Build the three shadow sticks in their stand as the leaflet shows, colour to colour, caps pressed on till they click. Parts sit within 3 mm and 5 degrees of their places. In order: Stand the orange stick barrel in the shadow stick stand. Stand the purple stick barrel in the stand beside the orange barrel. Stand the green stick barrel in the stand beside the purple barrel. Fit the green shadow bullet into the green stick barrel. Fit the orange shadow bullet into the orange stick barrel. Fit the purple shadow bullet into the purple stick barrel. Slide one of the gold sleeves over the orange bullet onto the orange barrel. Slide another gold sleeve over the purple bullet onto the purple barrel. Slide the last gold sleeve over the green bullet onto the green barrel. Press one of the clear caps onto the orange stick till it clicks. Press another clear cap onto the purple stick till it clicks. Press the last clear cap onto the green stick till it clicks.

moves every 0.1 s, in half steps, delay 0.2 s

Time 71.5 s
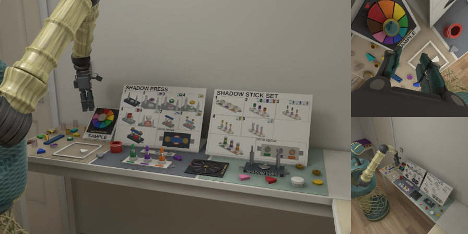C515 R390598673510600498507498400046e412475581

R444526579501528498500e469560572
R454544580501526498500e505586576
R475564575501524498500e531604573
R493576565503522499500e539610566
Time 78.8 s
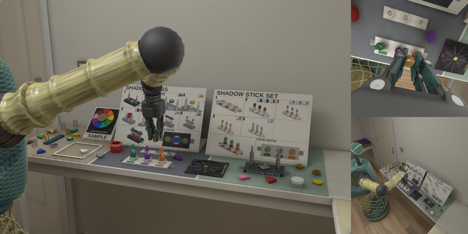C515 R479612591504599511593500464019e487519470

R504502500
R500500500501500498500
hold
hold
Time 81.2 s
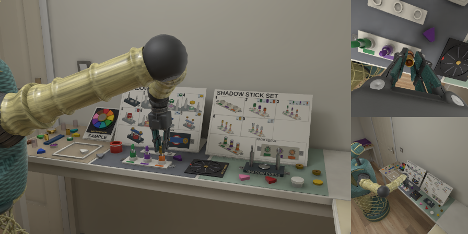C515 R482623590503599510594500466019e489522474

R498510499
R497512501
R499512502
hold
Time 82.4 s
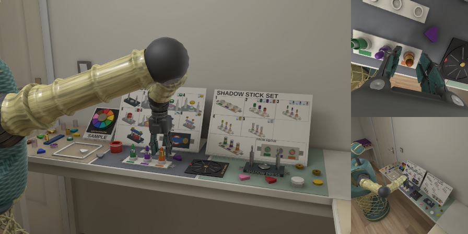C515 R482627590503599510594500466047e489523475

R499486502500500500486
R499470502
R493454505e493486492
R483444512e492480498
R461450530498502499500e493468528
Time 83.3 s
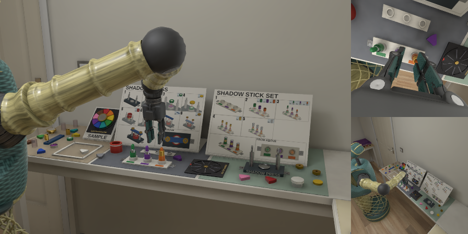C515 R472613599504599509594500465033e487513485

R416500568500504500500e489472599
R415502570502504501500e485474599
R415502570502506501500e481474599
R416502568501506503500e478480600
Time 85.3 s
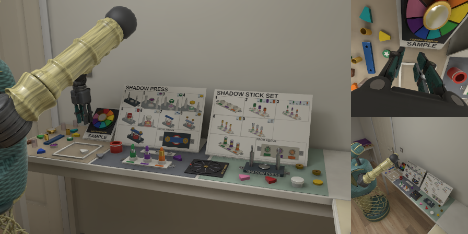C515 R383615673506599509585500447033e442502586

R419520565502504501500e430528566
R425526559502504501500e434532562
R433528552e441532553
R451526536502502501500e455526538
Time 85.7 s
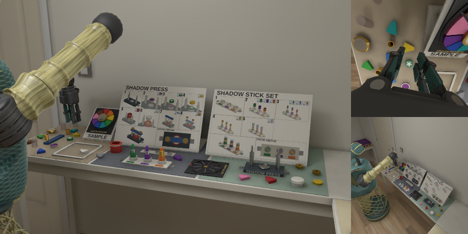C515 R365619688507599510583500444033e427509601

R472518522e473518523
R491508509
R499502502
hold
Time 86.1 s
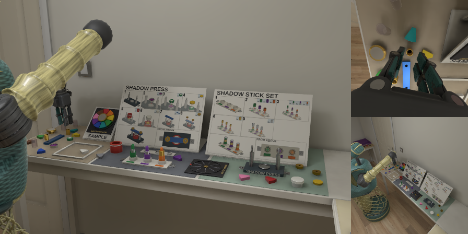C515 R356624695507599510582500443033e420513607

hold
hold
hold
R501500498
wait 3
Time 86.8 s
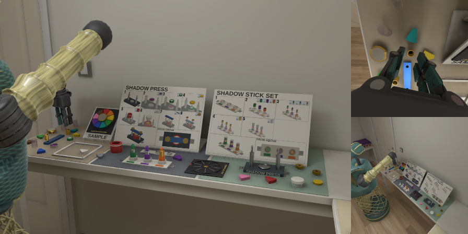C515 R356624695507599510582501443033e420513607

R504512502
R508524506
R508534506
R506536505e501524512
R503532504e501524512
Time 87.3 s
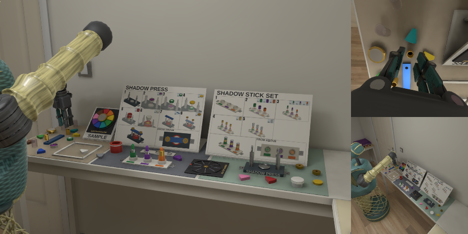C515 R357628696507599510582500443033e420515608

R503526504e500518509
R501518503
R500510500
hold
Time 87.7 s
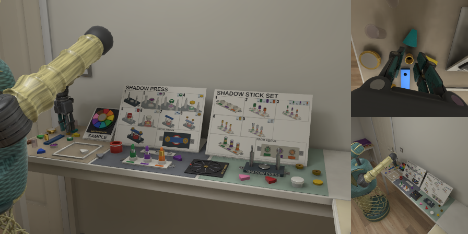C515 R358634696507599510582500443033e420519610

hold
R500500500500500500481
hold
hold
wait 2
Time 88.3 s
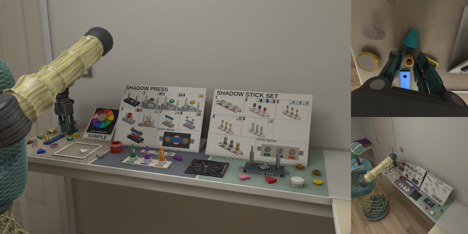C515 R358635696507599510582500443033e420519610

hold
hold
hold
R500500500500500500493
hold
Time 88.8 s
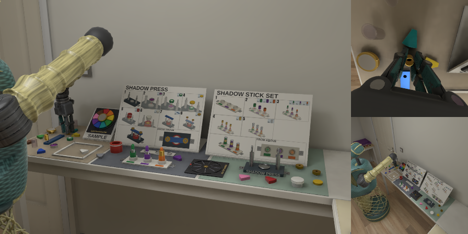C515 R358635696507599510582500443019e420519610

hold
R498486499
R501470498
R509450486e515470478
R523440471498498499500e531460464
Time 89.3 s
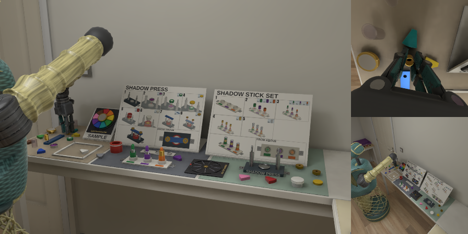C515 R358633696507599510582501443019e420517609

R547444449500496500500e550454448
R565458434500496500500e564454438
R576470426500496500500e572460430
R581478426498494499500e573468429
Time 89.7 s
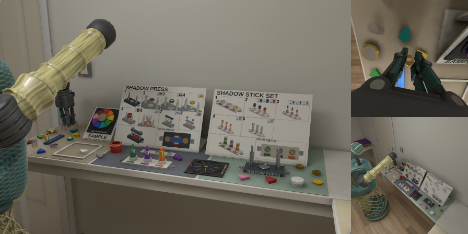C515 R365622688507599511583500445019e430508598

R581486426498494499500e571476428
R581488424498496499500e570478425
R581490424498494499500e567480421
R583490425498494499500e565482416
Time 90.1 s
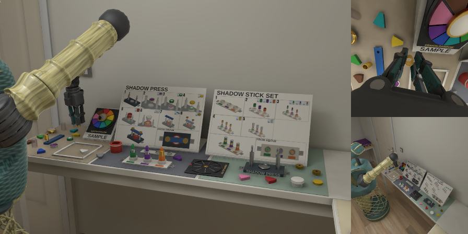C515 R382618672506599511585501448019e446501582

R583492425498494499500e564488413
R583490425498494499500e562490410
R584490423498494499500e562494405
R581490424500494500500e556496403
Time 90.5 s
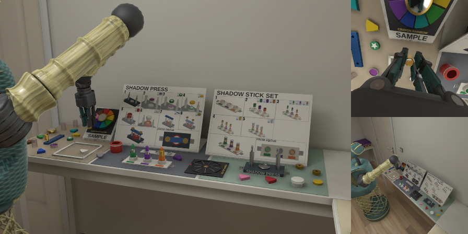C515 R399615656506599511588500452019e460498564

R581492426500492500500e553498401
R582492427498492499500e549504399
R582490427498494499500e544506395
R581490426498494499500e541510393
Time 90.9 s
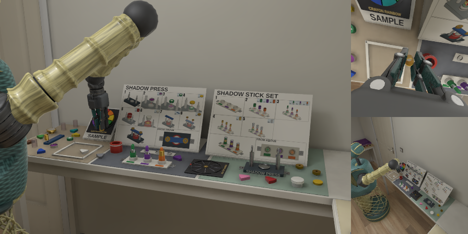C515 R417613639505599512590501457019e472498541

R581488426498494499500e537512391
R581490426498494499500e534518390
R583492425e528520387
R585494426498496499500e523522384
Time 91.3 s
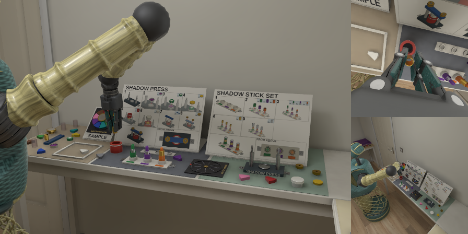C515 R434611623504599512592501461019e480501517

R584496428501494498500e518526386
R582500428e515532392
R580506432498498499500e511534403
R575514441498496499500e509538418
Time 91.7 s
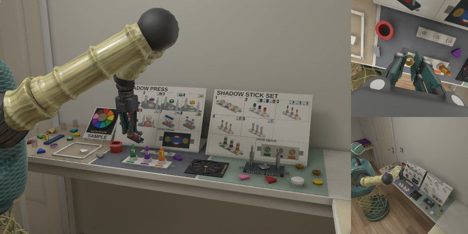C515 R452610607504599513593501464019e485508492

R555518460
R532518480
R512510493
hold
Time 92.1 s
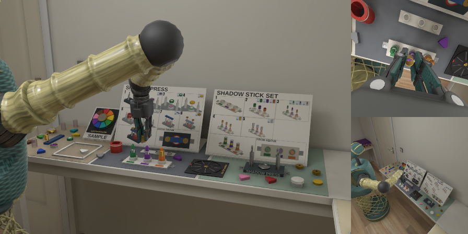C515 R466613596503599512594501466019e486514479

hold
R499500502
hold
R498500504
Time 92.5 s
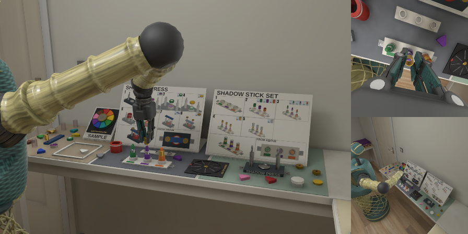C515 R467614595504599512594501466019e486514479

hold
R499500502
hold
hold
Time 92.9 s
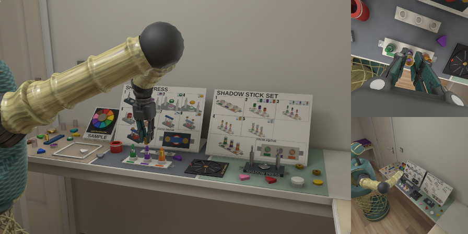C515 R467614596504599512594501466019e486514479

hold
R499504502498500499500
R502508501496500500500
R502510501
R500510500
R498508499
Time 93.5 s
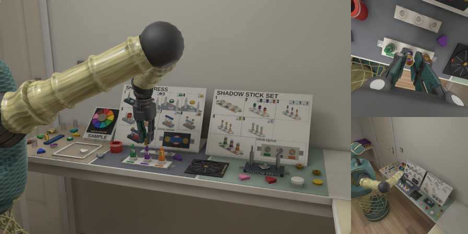C515 R467616596503599510594500466019e487514481

R500508500
R499510502
R499512502
R500510500
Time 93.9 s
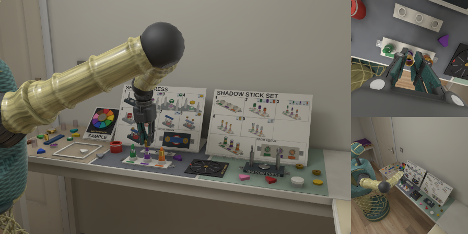C515 R467618596503599510594500466019e487514482

R498510499
R498510499e504510502
R499510502
R500510500
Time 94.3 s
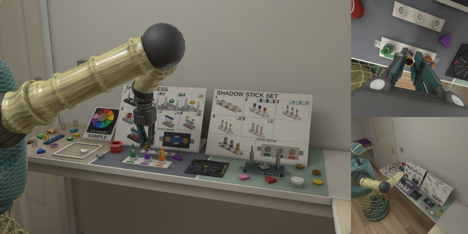C515 R467620596504599510594500466019e487515483

R500510500
R498510499
R499510502
R499510502
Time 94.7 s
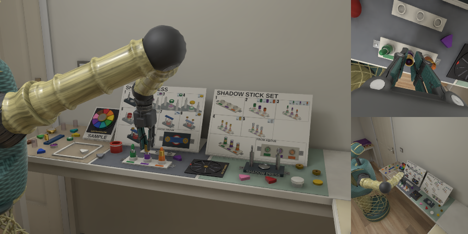C515 R467623596504599510594500466019e488516483

R499510502
R498510499
R498508499
R500508500
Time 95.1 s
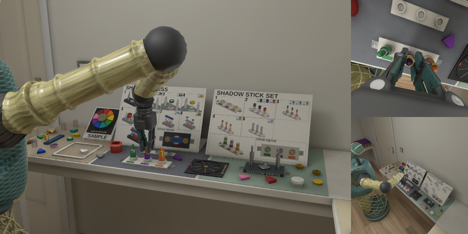C515 R467625596503599510594500466019e488517484

R499510502
hold
R500500500
R500500500
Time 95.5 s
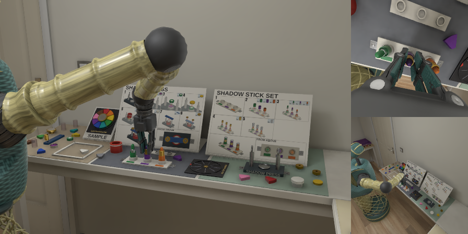C515 R467626596504599510594500466019e489517485

hold
hold
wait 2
R500500500500500500528
hold
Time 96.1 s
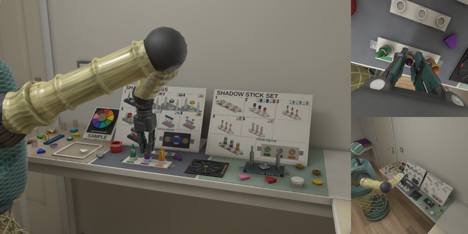C515 R467626596503599510594500466019e489517485

hold
hold
hold
hold
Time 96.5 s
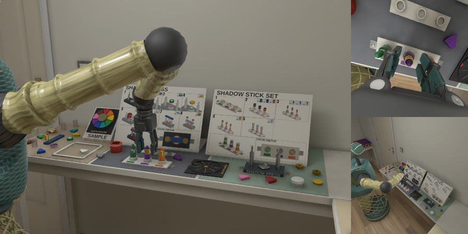C515 R467626596503599510594500466047e489517485

hold
hold
R498498499
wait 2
R498498499
R500486500
R497470501
R493448505500498500500
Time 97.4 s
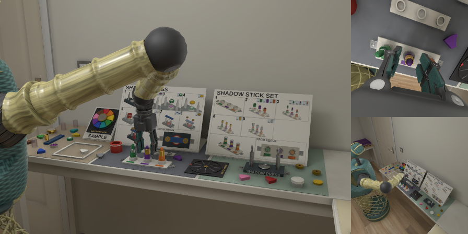C515 R467626596503599510594500466047e488517484

R481434511500496500500e487472496
R456438526498490499500e487468523
R431454542498488499500e489464555
R414474554498484499500e488464579
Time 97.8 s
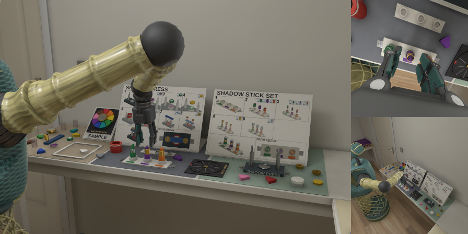C515 R464614597503599510595500468047e486511485

R407488555498482499500e487466591
R405500554497482501500e487474596
R407504555499480502500e485480599
R408506557499478502500e482484600
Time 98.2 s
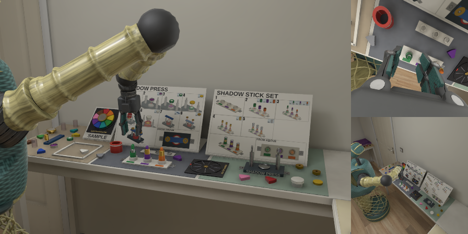C515 R446609608504600509598498480047e483503504

R406508556497478501500e481490602
R406510556497476501500e476494604
R407510555499476502500e470496603
R407510555499476502500e469500601
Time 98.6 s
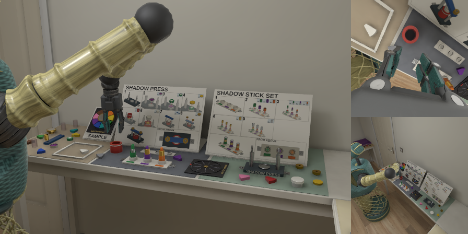C515 R426611620502600507600498496047e478500526

R408510556500474500500e467504600
R408510556498474499500e463508600
R407508555497474501500e459510598
R406508556497474501500e455512596
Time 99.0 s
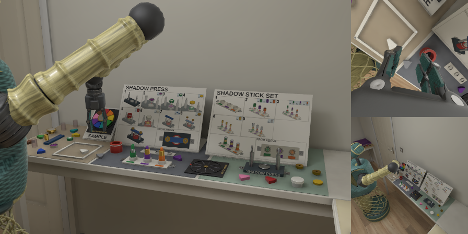C515 R406613632501600506599498515047e470500549

R407510555499476502500e451514592
R407510555499476502500e448516588
R407510555499476502500e446520587
R407508555500476500500e444522584
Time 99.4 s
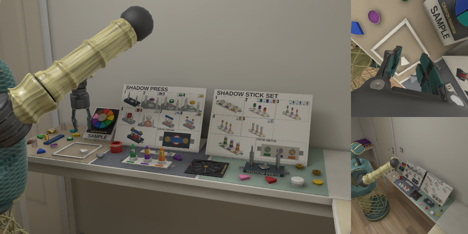C515 R386615644500600503594499533047e459503569

R407510555500478500500e441524580
R409510554497480501500e437526578
R408512556499480502500e435528575
R408516556500482500500e434530572
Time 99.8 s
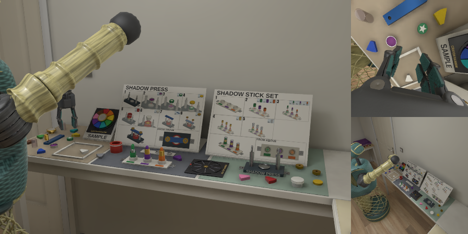C515 R366617656500600502587499549047e445508587

R409516554500482500500e431532569
R416518550500486500500e432532562
R426522546500488500500e439532553
R448520535
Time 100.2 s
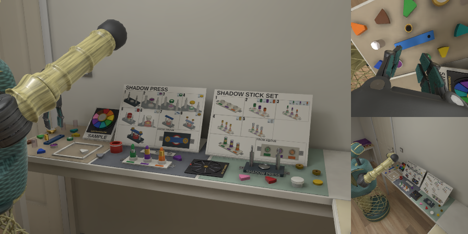C515 R346621668500600500580500561047e430515603

R468516520502496501500
R487508509
hold
hold
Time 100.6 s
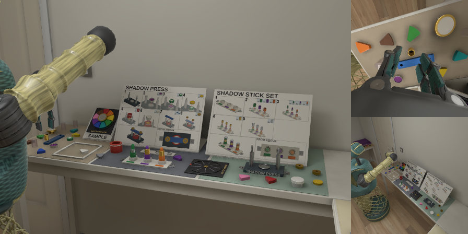C515 R336625675500600500576500564047e423519608

hold
hold
hold
R501512503
R504524506
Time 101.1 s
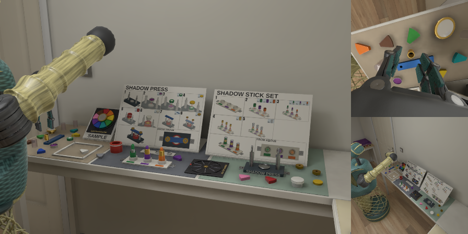C515 R336625675500600500576500564047e423519608

R504534506e502524510
R503536504
R502534501
R499526502
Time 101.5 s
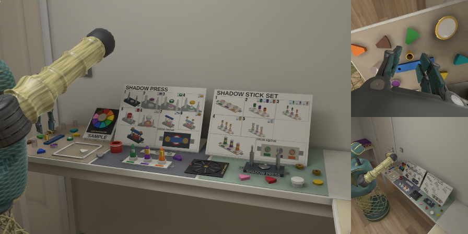C515 R336630676500600500576500564047e423523610

R500516500
R500510500
hold
hold
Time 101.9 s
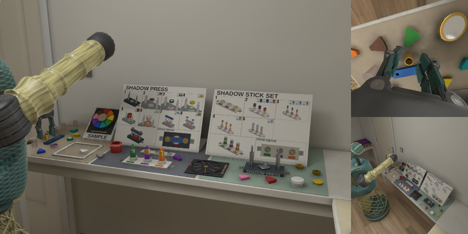C515 R337635676500600500576500564047e422524611

R498500499500500500467
hold
R500500500
hold
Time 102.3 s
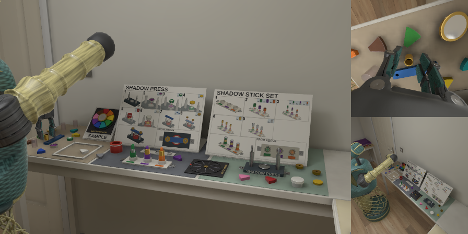C515 R336636676500600500576500564035e422524611

hold
hold
R500486500500500500495
R501472498e508492493
R509454491500504500500
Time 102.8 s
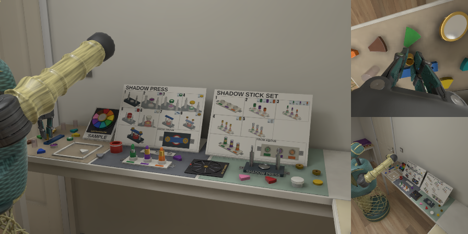C515 R336636676500600500576500564017e422524611

R522444482500508500500
R544444468499512502500e542458458
R567456455497514501500e562462446
R582468446498518499500e568462438
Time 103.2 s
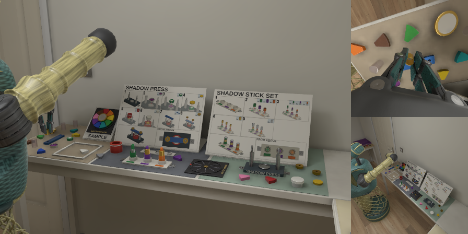C515 R340625674500600501579499561017e427517605

R587478444498520499500e567466435
R588484443498522499500e566470432
R588488443498522499500e565474431
R590490444498522499500e562474428
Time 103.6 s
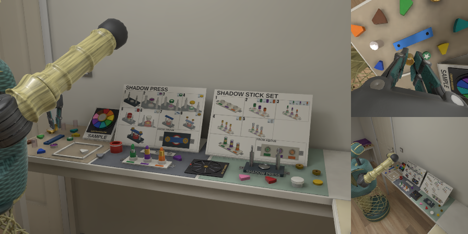C515 R357619662500600501587500550017e442509591

R590490444498524499500e559476424
R588490443498526499500e554478422
R588490443498528499500e553478419
R588492443498528499500e551482418
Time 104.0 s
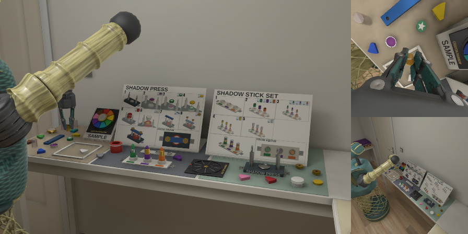C515 R376616650500600501594500534017e455504574

R589492445498526499500e546482415
R588490447498526499500e545486413
R587490444498526499500e541488411
R588490443498526499500e538490407
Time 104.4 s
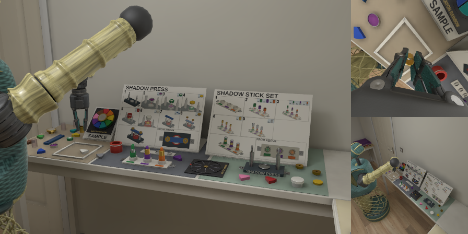C515 R395614638499600500599500514017e466500555

R590490444498526499500e537492407
R589490445498526499500e536496404
R589490445499524497500e531500404
R588490443499522497500e527502404
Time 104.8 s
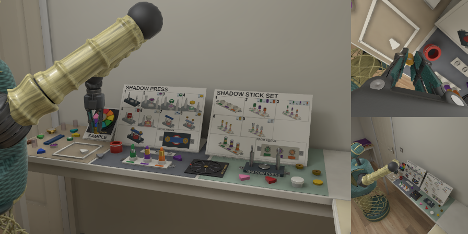C515 R414612625499600500600501495017e475499535

R587490444498522499500e522504404
R589494445498520499500e521510406
R586500446499518497500e520514409
R583506449499516497500e518518418
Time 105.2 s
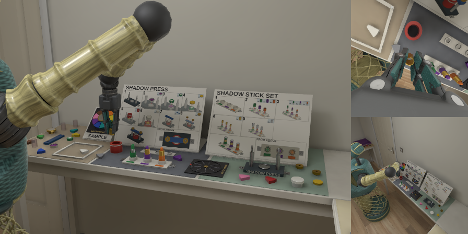C515 R433610613499600500597501478017e480501513

R574512454498512499500
R550516471498508499500
R525518485
R508512497499502497500
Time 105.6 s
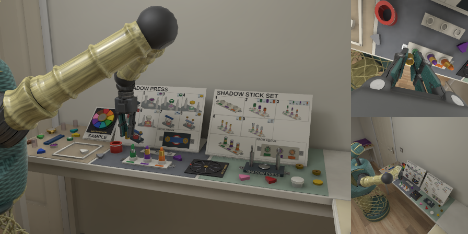C515 R450612602499600500595501468017e484505498

R500504500
hold
hold
R499500502502500501500
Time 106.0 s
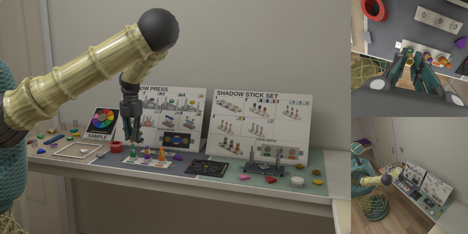C515 R451614601500600500594500466017e484505498

R499502502504500506500
R500506500505500512500
R503510499
R501510498
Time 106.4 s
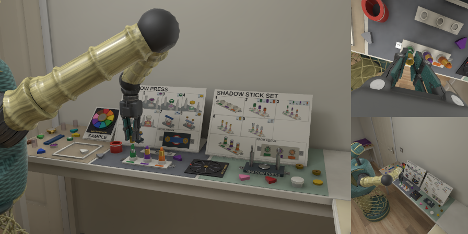C515 R451615601497600501594503466017e485507496

R497510501
R496510503e505510503
R499510502
R500512500
